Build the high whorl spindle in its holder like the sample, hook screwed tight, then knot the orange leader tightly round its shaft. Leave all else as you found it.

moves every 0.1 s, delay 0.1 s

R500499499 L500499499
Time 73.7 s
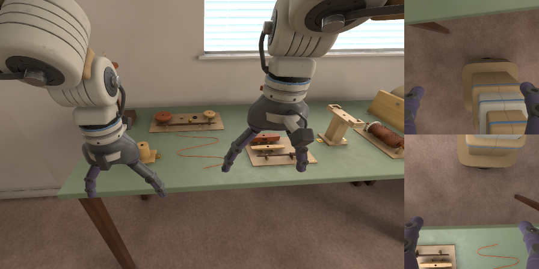C535 R528564316500600500400500499126t500426646i500574647e570488277 L459580312500600500600500501126t500575646i500426647e414497283 E500535

R500497499 L500497499
R500493498e500499505 L500493499e500498503
R501487498e501496507 L500487498e500494504
R501482499e500491507 L501482498e500489503
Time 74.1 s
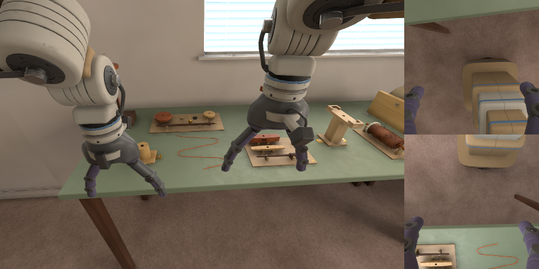C535 R529564316500600500400500499126t500426646i500574647e570489279 L459580313500600500600500501126t500575646i500426647e413498284 E500535

R500477499e498487505 L501477499e501485502
R500473498e496484503 L500473499e502482501
R500473498e496483502 L500472499e502481500
R500477499e497483502 L500476499e502482501
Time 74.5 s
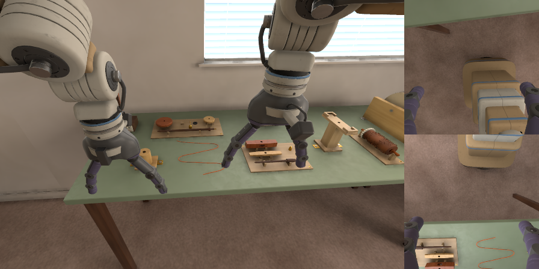C535 R528562318500600500400500499126t500426646i500574647e569492282 L459578314500600500600500501126t500575646i500426647e414500285 E500535

R501478499e497483502 L501477499e502482501
R500477499e497482501 L500477499e502482501
R500478498e497481500 L500478498e502482501
R500477498e497480500 L500477498e502481501
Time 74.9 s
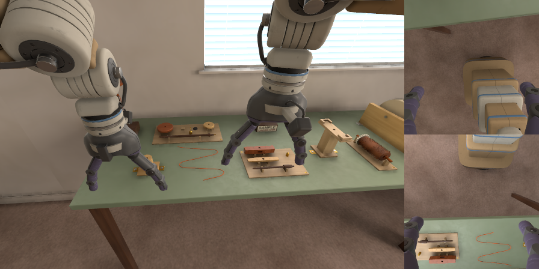C535 R528562319500600500400500499126t500426646i500574647e569492283 L459578316500600500600500501126t500575646i500426647e414501286 E500535

R501477499e497480500 L501477498e502481501
R501477499e497480500 L501477499e502482501
R500479499e497480500 L500478499e502483501
R500479498e498481500 L500479499e501483501
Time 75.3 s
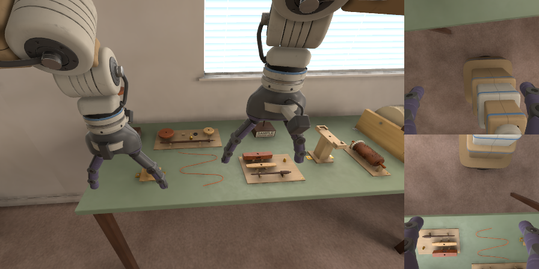C535 R528562321500600500400500499126t500426646i500574647e568493283 L459578317500600500600500501126t500575646i500426647e414502288 E500535

R500480498e498481500 L500480499e501483502
R500479499e498481500 L500480499e501483502
R500478499e497480500 L500478499e502482502
R501478498e498480500 L500478498e502483502
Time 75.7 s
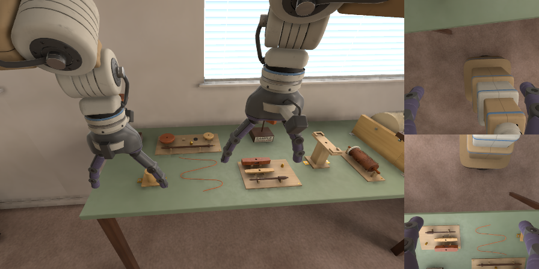C535 R528563321500600500400500499126t500426646i500574647e568493284 L459579318500600500600500501126t500575646i500426647e414503289 E500535

R501478498e498480500 L501478498e502483502
R501483499e499483502 L500482498e501485503
R500487499e500486503 L500486499e501487503
Le501493502
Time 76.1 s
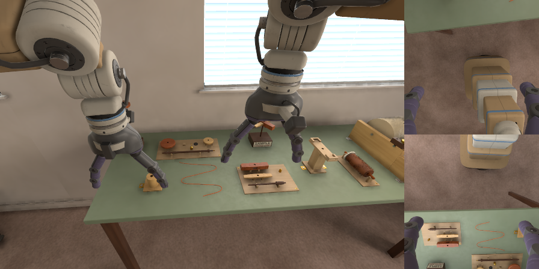C535 R528564322500600500400500499126t500426646i500574647e568494285 L459580318500600500600500501126t500575646i500426647e414505290 E500535

hold
hold
hold
hold
hold
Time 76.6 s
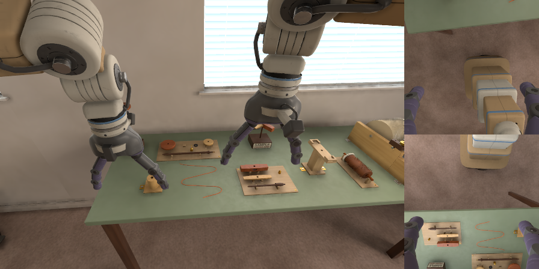C535 R528565322500600500400500499126t500426646i500574647e568494285 L459581318500600500600500501126t500575646i500426647e414505290 E500535

B501500502
B505500507
B510500513
R500499500 B515500520
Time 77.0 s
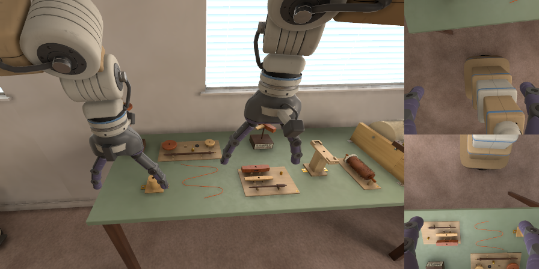C535 R528565322500600500400500499126t500426646i500574647e568494286 L459581319500600500600500501126t500575646i500426647e414505291 E500535

L500499500 B519499527
B523499533
B527500538
B531500544
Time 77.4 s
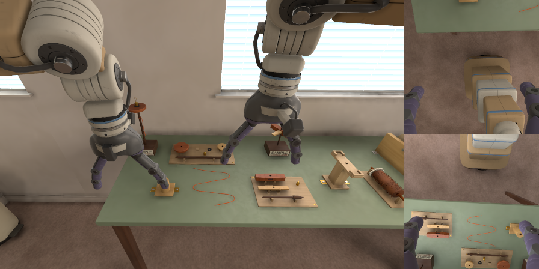C535 R528565322500600500400500499126t500426646i500574647e568494286 L459581319500600500600500501126t500575646i500426647e414505291 E500535

B534500548
B537500552
B540500556
B541501558
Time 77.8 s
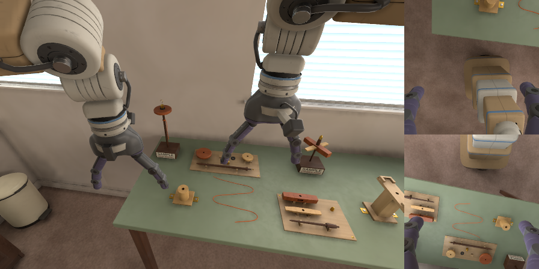C535 R528565322500600500400500499126t500426646i500574647e568494285 L459581319500600500600500501126t500575646i500426647e414505291 E500535

B542501559
B543500561
B543500561
B543501560
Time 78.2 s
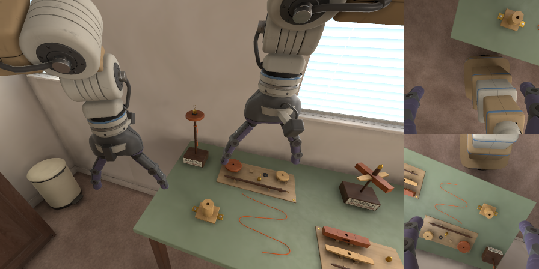C535 R528565322500600500400500499126t500426646i500574647e568494285 L459581318500600500600500501126t500575646i500426647e414505290 E500535

B543501560
B541500558
B539500556
B536500551
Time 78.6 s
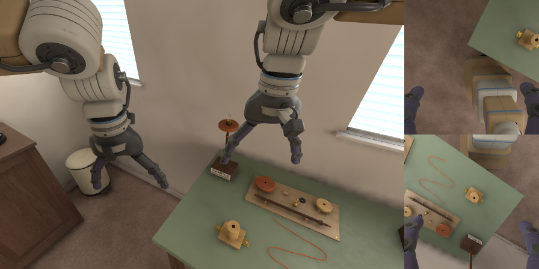C535 R528565322500600500400500499126t500426646i500574647e568494284 L459581318500600500600500501126t500575646i500426647e414505289 E500535

B535500548
B530500542
B527500538
B522500532
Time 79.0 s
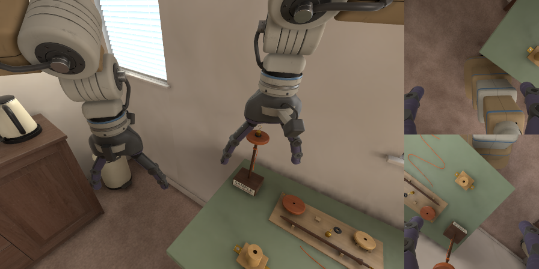C535 R528565322500600500400500499126t500426646i500574647e568494284 L459581318500600500600500501126t500575646i500426647e414505290 E500535

B518500525
B513500518
B508500512
B503500505
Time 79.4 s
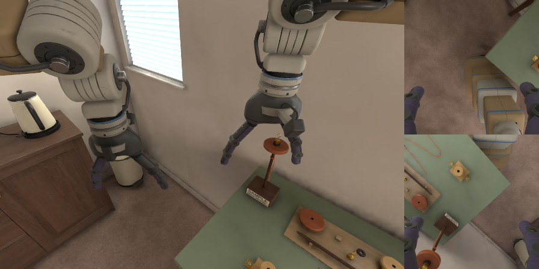C535 R528565322500600500400500499126t500426646i500574647e569494284 L459581318500600500600500501126t500575646i500426647e414505289 E500535

hold
hold
hold
hold
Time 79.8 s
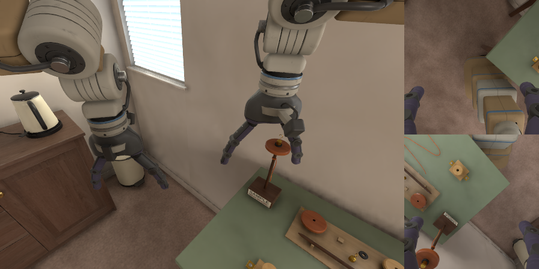C535 R528565322500600500400500499126t500426646i500574647e568494285 L459581318500600500600500501126t500575646i500426647e414505290 E500535

hold
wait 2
E494505
E477521
E458539
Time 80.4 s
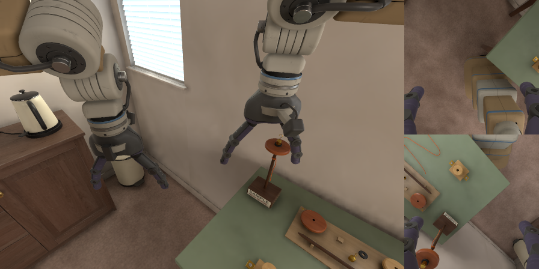C536 R527565323500600500400500498126t500426646i500574647e568494286 L458580318500600500600500502126t500575646i500426647e413505289 E499536

E452545
E463535
hold
hold
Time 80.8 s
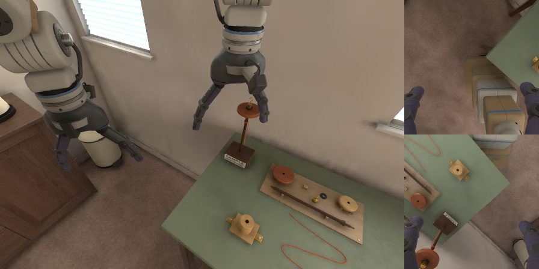C545 R510561328500600500402500481126t500426646i500574647e556490299 L443577311500600500598500520126t500575646i500426647e404501275 E489545

hold
hold
hold
hold
R507504498501498501500t500505500i500494500
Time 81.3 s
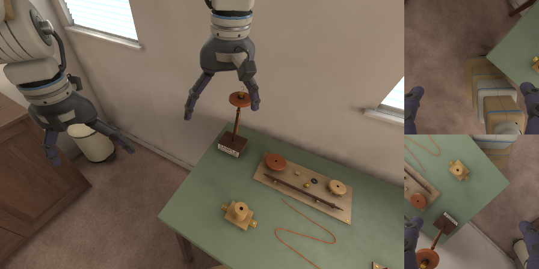C546 R509561328500600500402500479126t500426646i500574647e555490300 L441577310500600500598500521126t500575646i500426647e403501274 E488546

R516511498502496502500t500512500i500488500e524500504
R529521498502494504500t500511500i500489500e542503506
R539530496503491505500t500509499i500490499e555512509
R546536495504490506500t500507500i500489500e561520509
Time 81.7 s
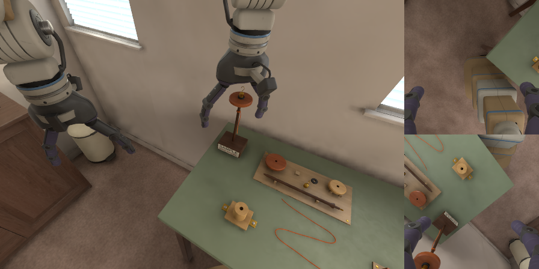C546 R520570328495600503405497470105t500438646i500560647e573492303 L441577310500600500598500521126t500575646i500426647e403501274 E488546

R546536495505489506500t500506500i500489500
R546536494505489505500t500506500i500488500
R546536494505489505500t500506500i500489500
R547537495505489505500t500507500i500489500
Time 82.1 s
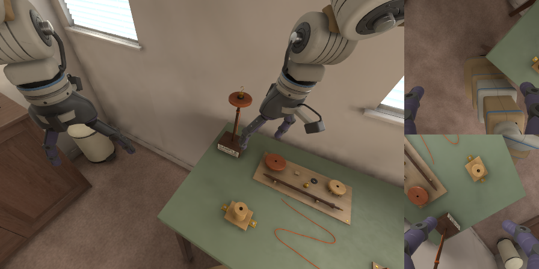C546 R539587326485599509412491454083t500446646i500546647e599504302 L441577310500600500598500521126t500575646i500426647e403501274 E488546

R546536495506489505500t500508500i500488500
R546536495506489504500t500508500i500488500
R546537495507490504500t500508500i500488500
R545536496507490504500t500508500i500488500
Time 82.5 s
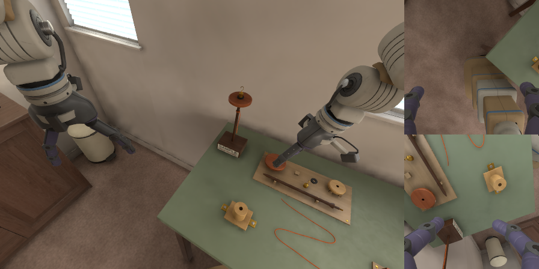C546 R557601325477596514420489441063t500455646i500534647e617517295 L441577310500600500598500521126t500575646i500426647e402501274 E488546

R545536496507489504500t500509500i500495500
R546536495507489503500t500512500i500494500
R546537495508490503500t500512500
R546537495509490503500t500505500i500498500
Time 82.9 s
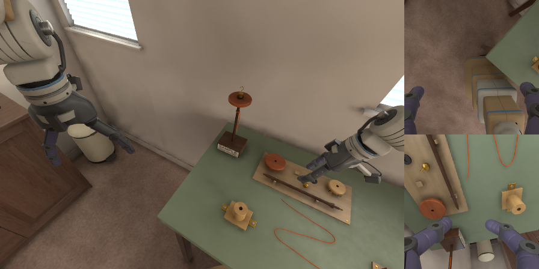C546 R576618324468593519431491428041t500468646i500526647e633536276 L441577310500600500598500521126t500575646i500426647e402501274 E488546

R547537495509490503500t500505498i500489497
R544535496508490503500t500505500i500499500e505505478
R540532497508491503500t500507498i500491497e503497491
R531524497507493501500t500502501i500504501e501496499
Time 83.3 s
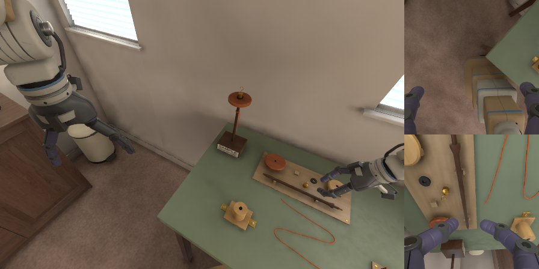C546 R597636323459588525444497418026t500476645i500519646e638543260 L441577311500600500598500521126t500575646i500426647e402502274 E488546

R520514497505495500500e501498503
R509506499t500499501
hold
R498498499
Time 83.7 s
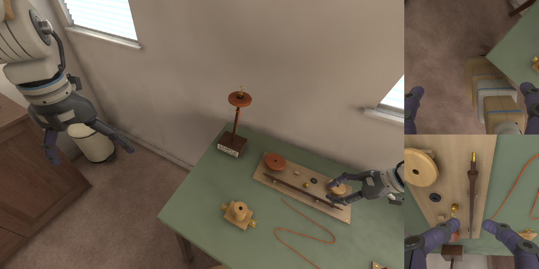C546 R603640323458587526447500415030t500476646i500523646e638542261 L441577311500600500598500521126t500575646i500426647e402501274 E488546

hold
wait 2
R499497499
R498497498
R498497498
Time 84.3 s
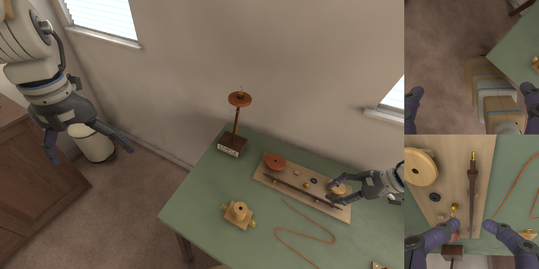C546 R603640322458587526447500415030t500476646i500523647e638542260 L441577311500600500598500521126t500575646i500426647e402501274 E488546

hold
hold
R497504501t500503500i500497500
R495511503t500503499i500495499
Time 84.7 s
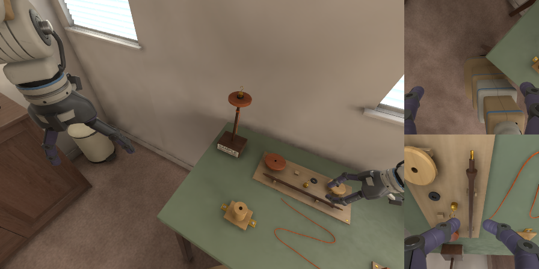C546 R602640323458587526447500415029t500477646i500522647e638542261 L441577311500600500598500521126t500575646i500426647e402501274 E488546

R491521505500499500500t500502500i500498500
R488529506t500504499i500494498
R488528506500499500500t500499500i500501500
R489522505t500500501i500501501
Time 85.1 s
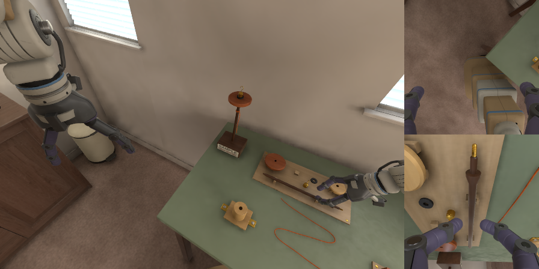C546 R598652325457587525448500414021t500480645i500518645e634546272 L441577311500600500598500521126t500575646i500426647e402501274 E488546

R492514503t500499501
R496507501501500500500
hold
hold
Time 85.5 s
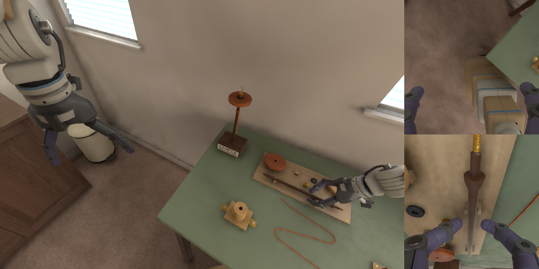C546 R596656327457586526449500414024t500479646i500520647e632548277 L441577310500600500598500521126t500575646i500426647e402501274 E488546

R499498499
Rt500506500i500494500
hold
Rt500506500i500494500
Rt500506500i500494500
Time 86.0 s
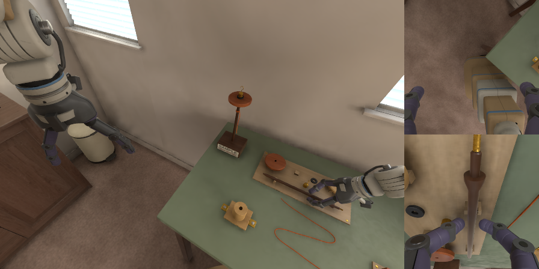C546 R596656327457586526449500414014t500485646i500516647e632548277 L441577310500600500598500521126t500575646i500426647e402501274 E488546

Rt500506500i500494500
Rt500506500i500494500
Rt500503498i500494497
Rt500507496i500487494
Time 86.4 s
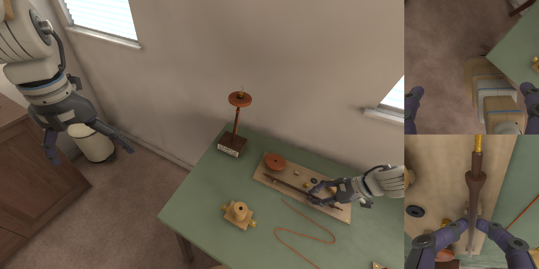C546 R596656327457586526449500414007t500489647i500513648e632548277 L441577310500600500598500521126t500575646i500426647e402501274 E488546

Rt500512493i500482490
hold
Rt500513494i500482492
hold
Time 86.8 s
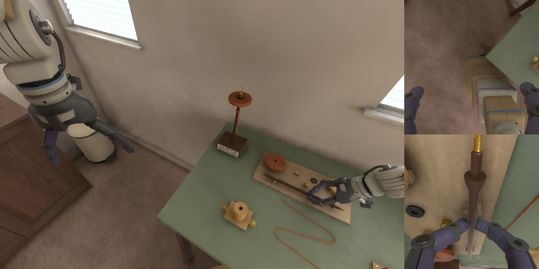C546 R596656327457586526449500414005t500489646i500511646e632548277 L441577310500600500598500521126t500575646i500426647e402501274 E488546

Rt500512495
hold
hold
R499493499 L502500498500493497500t500488500i500512500e499500500
R499487499 L506502498500484494500e495499497
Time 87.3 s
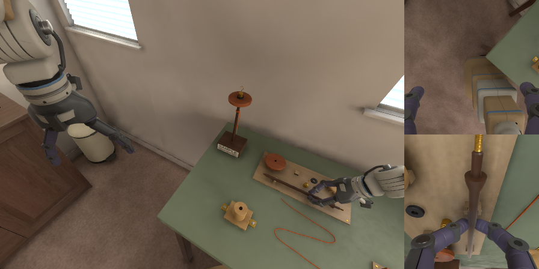C546 R596656327457586526449500414005t500489646i500511646e632547276 L441577310500600500597500522126t500574646i500427647e402501273 E488546

R499477499499501501500 L512504497499470489500t500489499i500511499e489498493
R497468498497503502500 L517506496498459485500t500500501i500502500e480506493
R493461496492509505500 L520507495496453482500t500493502i500514502e473518496
R489457495486515509500 L521508496495451481500t500501500i500502500e471527498
